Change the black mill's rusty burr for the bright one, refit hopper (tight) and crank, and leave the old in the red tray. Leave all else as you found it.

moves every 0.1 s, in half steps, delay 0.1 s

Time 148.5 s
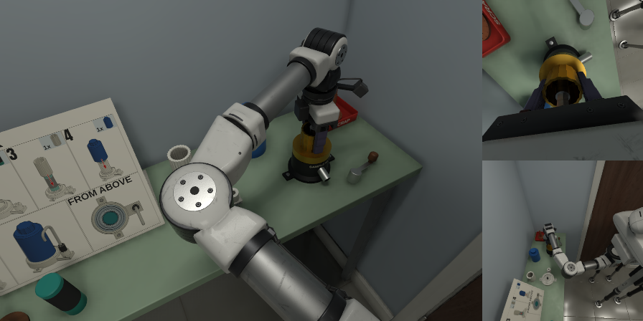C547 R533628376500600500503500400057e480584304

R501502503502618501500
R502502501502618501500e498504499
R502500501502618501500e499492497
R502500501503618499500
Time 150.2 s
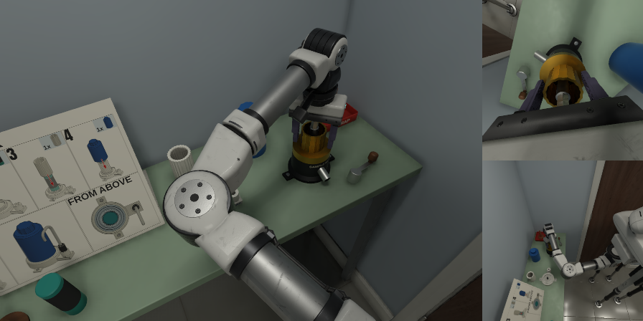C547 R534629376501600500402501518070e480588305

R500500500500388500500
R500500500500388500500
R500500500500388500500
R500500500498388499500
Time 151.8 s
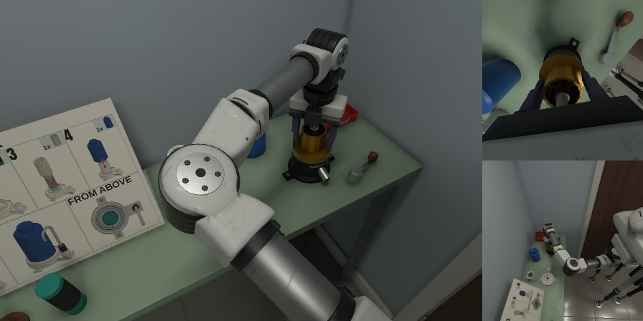C547 R534629376500600500598500478070e482571302

R498500499500388500500e497508501
R500500500500388500500
R500500500500388500500e500500500
R500500500500388500500e499506502
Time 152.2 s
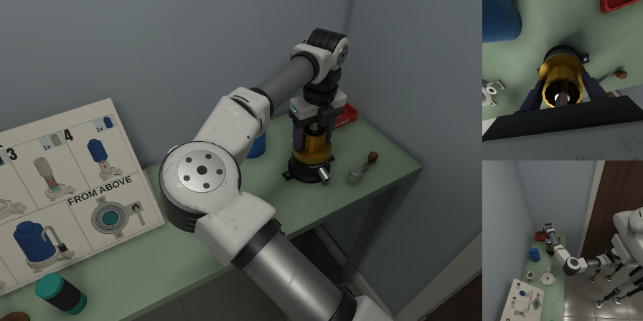C547 R534629376499600500578501563070e482571302

R500502500501388498500
R500500500500394500460e501494498
R500498500500430500460
R500500500500470500460
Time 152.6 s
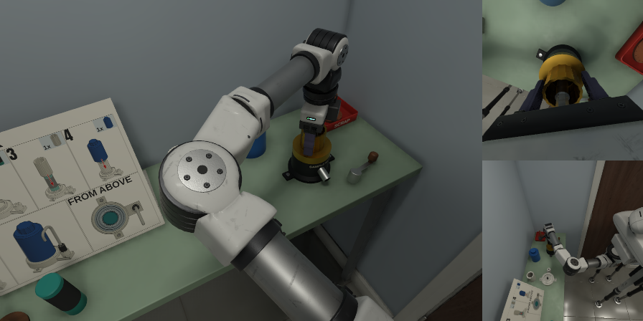C547 R533629376500600500530500596070e482571302

R500500500
R500500500500500500460
R502500501500500500490
R500500500500500500490
R500500500500502500490
hold
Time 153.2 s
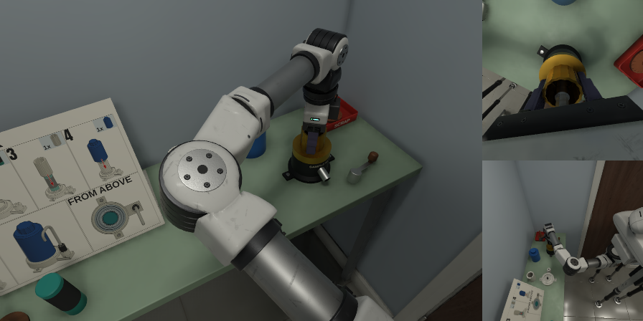C547 R533629376500600500527501596058e482571301

hold
hold
R500500500500544500500
R499500502500590500500
R499500502500614500500
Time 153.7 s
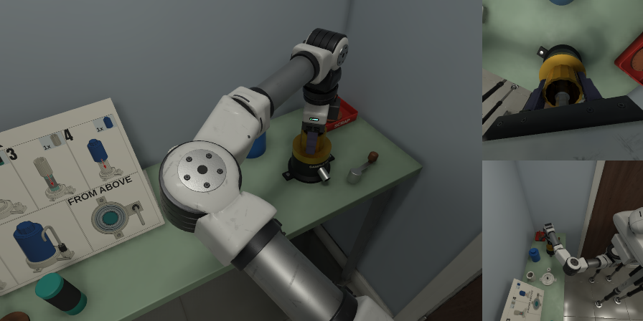C547 R533629376500600500546501589058e482573302

R499500502500616500500
R499500502500616500500
R499500502500614500500e496528507
R499500502500614500500
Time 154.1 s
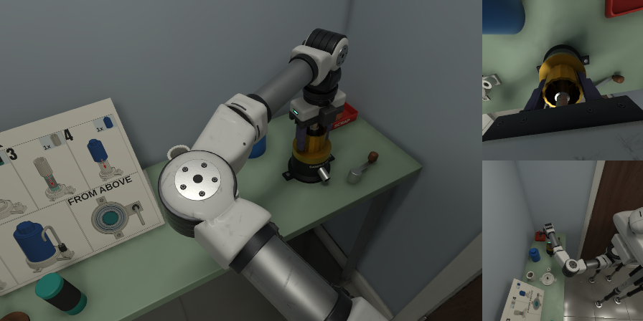C547 R533629376500600500596500527058e481578303

R499500502500616500500
R501500503502616501500
R501500503502614501500
R501500503502614501500
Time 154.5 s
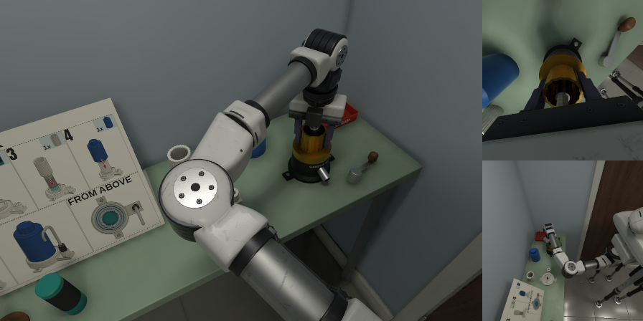C547 R533629376500600500585500448058e480582304

R501500503502616501500
R501500503502616501500
R501500503502616501500
R502500501502616501500
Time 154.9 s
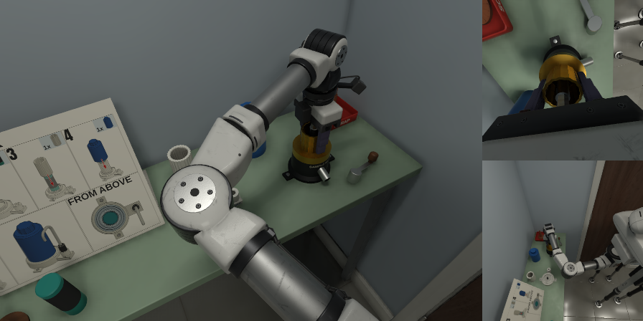C547 R533629376500600500520500402058e480586305

R502500501502616501500e499494497
R502500501503616499500
R502500501503614499500
R502500501503602499500
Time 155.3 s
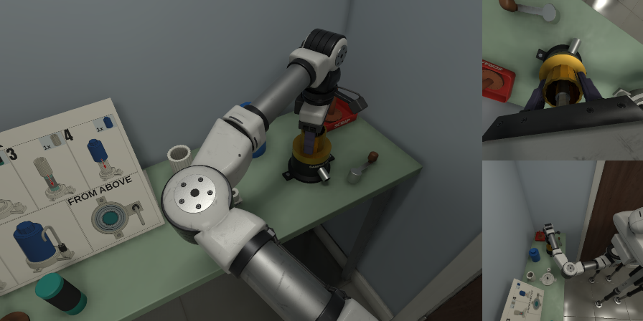C547 R533629376500600499434499425058e480586305

R502500501503588499500
R503500499503574499500
R503500499503564499500e499492497
R503500499503554499500e498478492
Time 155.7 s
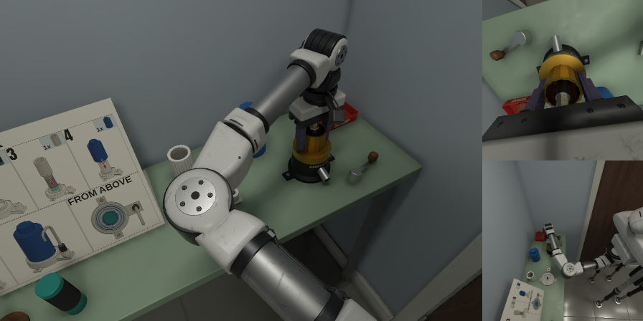C547 R533629376500600499406500466058e480587305

R503500499501546498500
R503500499501540498500
R502500501501536498500
R502500501501534498500
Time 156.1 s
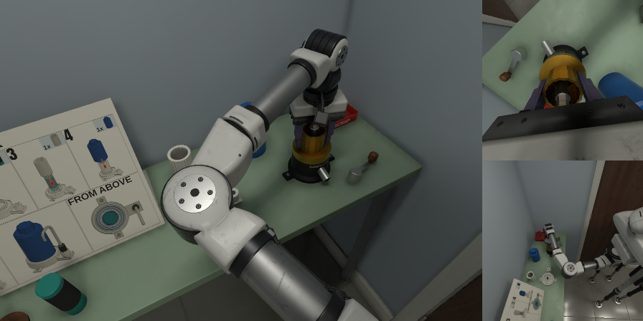C547 R533629375500600500400500496057e480585305

R502500501501530498500
R502500501501520498500
hold
hold
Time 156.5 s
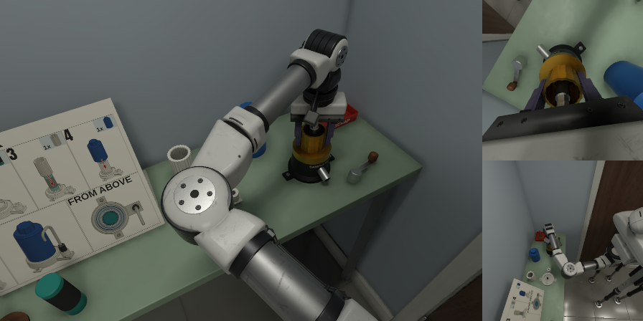C547 R533629376500600500401500511057e480586305

R503500499501504498517
hold
hold
hold
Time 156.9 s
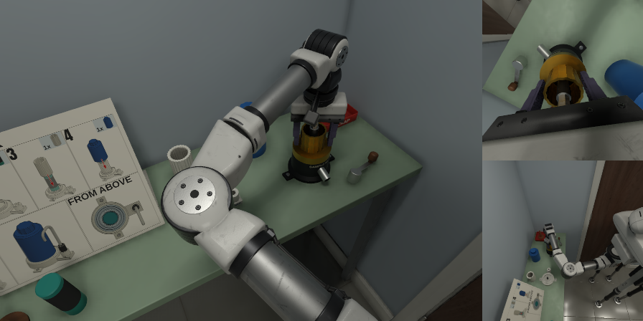C547 R534629376500600500401500513074e480586305

hold
hold
hold
R500474500
R500446500500498500500
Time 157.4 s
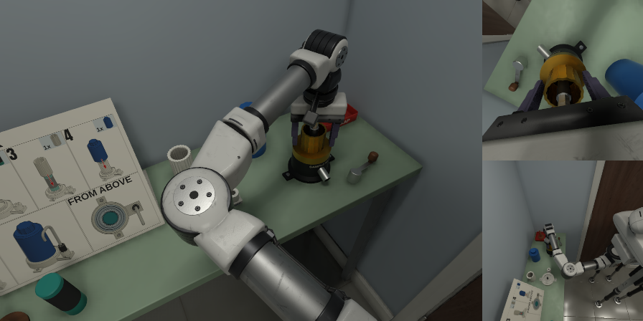C547 R534629376501600500401501513074e480585305

R503416499498492499500
R507404495497482496500
R516420491500456488500
R526454487498430483496
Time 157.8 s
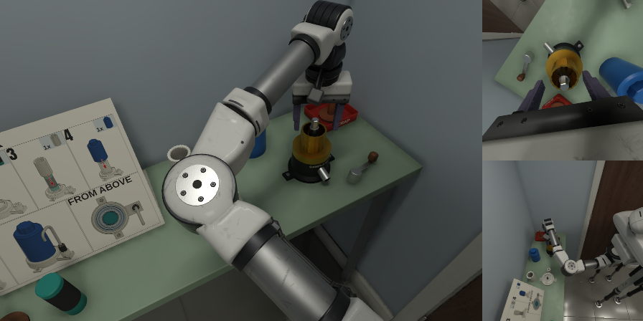C547 R535612375503600500400503504074e482577304

R531488485496416477500
R534508484495414477493
R531522485496412477500e473504469
R530530487496412477500e473504467
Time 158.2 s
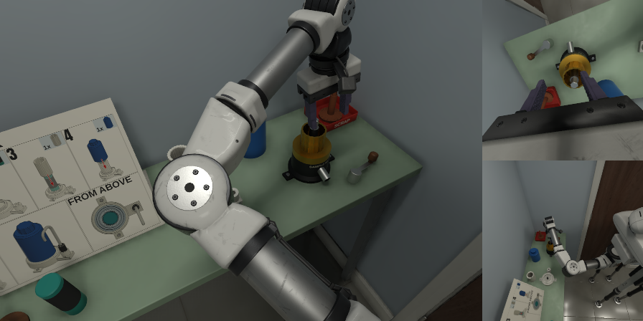C547 R541610372517599503416516448067e478577300

R530534487496412477500e472504464
R530536487495412477496
R530538487495412477500
R530538487496412477500
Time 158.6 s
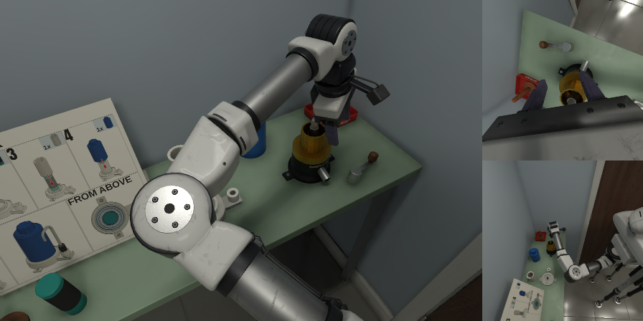C547 R548618369527595517474524406063e473577293

R527538488496412477500
R527536488497412476496
R526538489497412476500
R525538488496412477500e503478490
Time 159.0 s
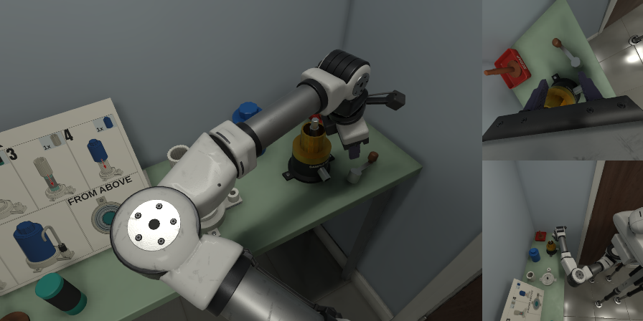C547 R554626366526591532537521410059e471573287

R523534487495418479500e505490503
R520532488497424480497e502518517
R516524491498440483500e504518518
R510518494498458487500e506510515
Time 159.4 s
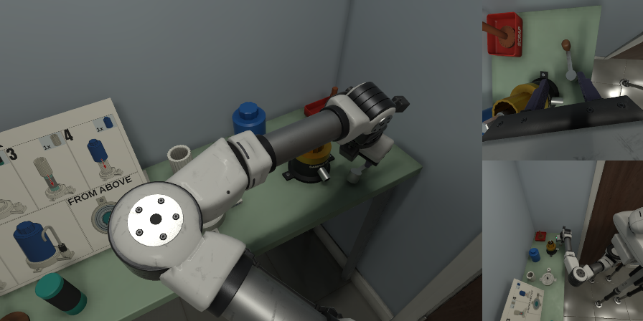C547 R558632364519589542577513438056e472574289

R504508497498478495500
hold
hold
R500500500
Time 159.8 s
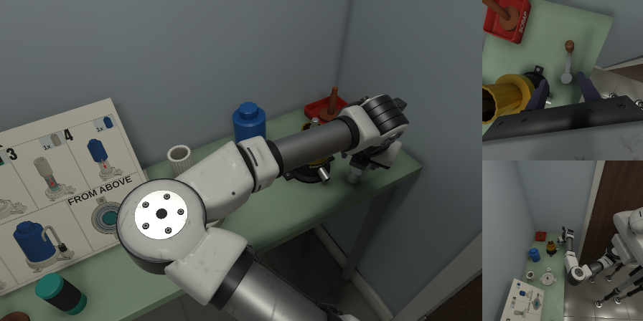C547 R559633364517588544586509449056e473574290

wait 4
R502518501500500500497
R503540504500500500496
R502556505
R502560505
